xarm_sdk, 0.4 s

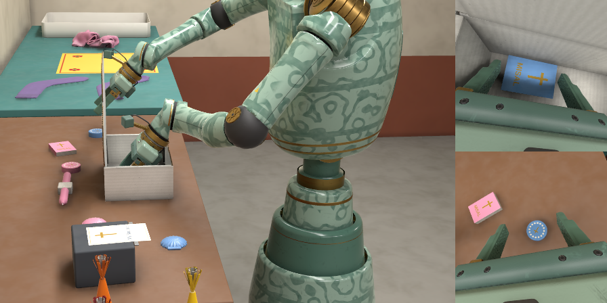R 585 -379 94, 69 1 -72, 1 -100 0, 82. L 528 49 25, 64 0 -77, -1 -100 -1, 97. Base. Camera 525 1687 667, -15 -93 -33, -99 15 3
right.set_servo_cartesian([584.7, -379.4, 93.8, -179.8, -43.8, 0.2])
right.set_gripper_position(633)
left.set_servo_cartesian([528.4, 49.0, 24.8, -179.4, -39.8, -1.0])
left.set_gripper_position(749)
base.move(0.0, 0.0, 0.0)

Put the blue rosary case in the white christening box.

right.set_servo_cartesian([586.4, -380.1, 72.1, -179.8, -43.8, 0.1])
left.set_servo_cartesian([528.7, 48.8, 51.4, -179.4, -39.9, -1.0])
base.move(0.1, -0.2, 0.0)
